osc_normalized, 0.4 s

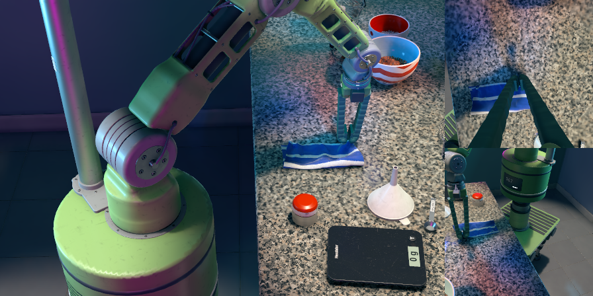R 722 94 949, 12 19 -98, 84 -54 0, 2. Camera -361 -1069 2232, 39 66 -64, 84 -54 -4

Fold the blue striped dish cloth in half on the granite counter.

[0.026, 0.008, -0.014, 0.000, 0.000, 0.000, 0.94]
